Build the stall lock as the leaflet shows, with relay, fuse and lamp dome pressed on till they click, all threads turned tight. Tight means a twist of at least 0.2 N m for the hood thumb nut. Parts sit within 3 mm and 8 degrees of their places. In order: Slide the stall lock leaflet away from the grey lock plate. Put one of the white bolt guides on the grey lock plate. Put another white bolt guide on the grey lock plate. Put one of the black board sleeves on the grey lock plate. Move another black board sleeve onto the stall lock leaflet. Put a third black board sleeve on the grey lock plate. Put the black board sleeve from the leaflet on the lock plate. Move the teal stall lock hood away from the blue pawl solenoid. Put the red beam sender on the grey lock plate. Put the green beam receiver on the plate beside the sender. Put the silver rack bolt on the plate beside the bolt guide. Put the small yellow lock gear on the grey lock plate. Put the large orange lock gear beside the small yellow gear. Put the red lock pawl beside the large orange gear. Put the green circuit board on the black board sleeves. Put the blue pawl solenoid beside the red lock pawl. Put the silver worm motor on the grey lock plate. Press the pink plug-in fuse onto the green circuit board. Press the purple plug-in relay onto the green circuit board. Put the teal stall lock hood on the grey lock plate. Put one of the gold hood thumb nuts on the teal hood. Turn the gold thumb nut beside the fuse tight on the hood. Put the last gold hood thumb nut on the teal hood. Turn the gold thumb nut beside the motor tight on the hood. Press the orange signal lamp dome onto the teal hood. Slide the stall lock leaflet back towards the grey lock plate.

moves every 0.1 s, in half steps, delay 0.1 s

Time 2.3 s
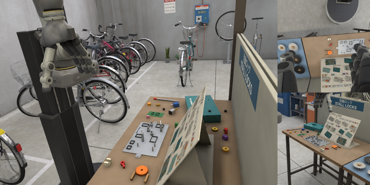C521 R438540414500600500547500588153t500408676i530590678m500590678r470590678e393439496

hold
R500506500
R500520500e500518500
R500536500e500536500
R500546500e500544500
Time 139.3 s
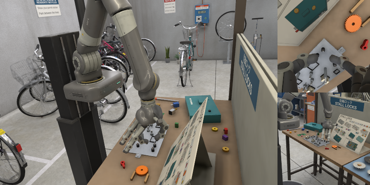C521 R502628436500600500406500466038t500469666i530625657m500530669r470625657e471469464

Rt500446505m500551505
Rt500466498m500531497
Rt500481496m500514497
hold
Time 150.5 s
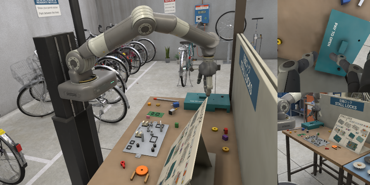C521 R587612523500600500512500599030t500472676i530622659m500525678r470624657e503506486

B482500500
hold
hold
hold
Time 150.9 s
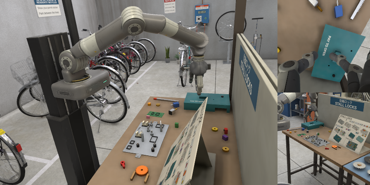C521 R579612527500600500512500599030t500472676i530622659m500526678r470624657e495506491

hold
hold
hold
R505506475
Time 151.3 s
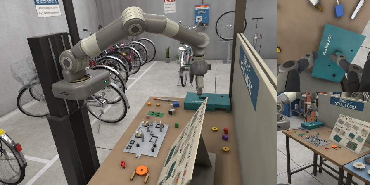C521 R579612527500600500512500599030t500472676i530622659m500525678r470624657e495506490

R510510449501500497500
R516518418500500496500
R520522399498500494500
R522524390500500493500
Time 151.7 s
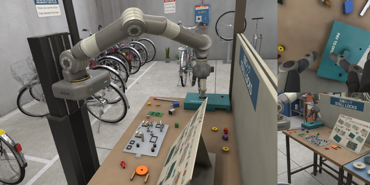C521 R581614517501600500512500599030t500472676i530622659m500526678r470624657e494508486

R523524388500500493500
R523524388498500494500
R524524389498500494500e493536457
R524524389498500494500
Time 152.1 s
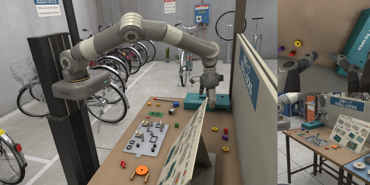C521 R586620492506600499512500599030t500472676i530622659m500526678r470624657e493513476

R522524390498500494500
R520522402498500494500
R516520418498500494500
R512522445
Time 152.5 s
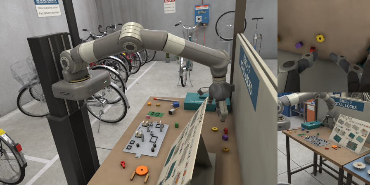C521 R591625469510600499511500599030t500472676i530622659m500526678r470624657e492522469

R507526470
R502518489
R501506497
hold
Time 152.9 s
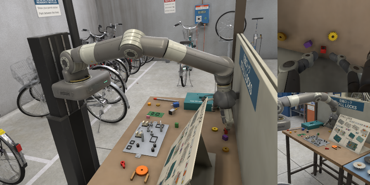C521 R593630461511599499511500599030t500472676i530622659m500526678r470624657e493528467

hold
R500508500499498498500
R500518500501494497500
R500522500
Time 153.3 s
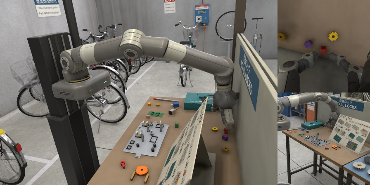C521 R593630461512599498511500599030t500472676i530622659m500526678r470624657e492528467

R502520499500498500500
R500520500
R500516500
R500508500
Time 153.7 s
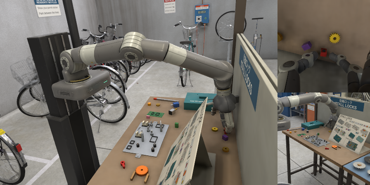C521 R593635460512599499508500600030t500472676i530622659m500526678r470624657e493531466

R500502500
hold
hold
Rt500504500i500503498m500497500
Rt500505500m500496500
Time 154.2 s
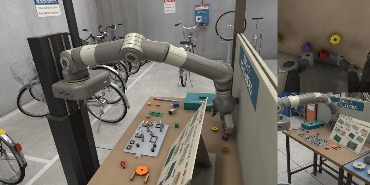C521 R593636460512599499508500600030t500472676i530622659m500526678r470624657e493531467

hold
Rt500505500m500496500
Rt500505500m500496500
Rm500496500
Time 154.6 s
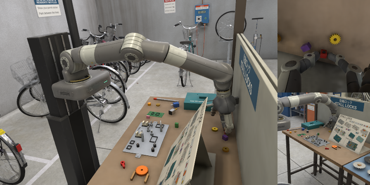C521 R593636460512599499508500600020t500478676i530624657m500521678r470624657e493531467

Rt500505500m500496500
Rt500501500m500499500
Rt500503499i500498502m500496498r500498502
Rt500505498i500493506m500491497r500493505
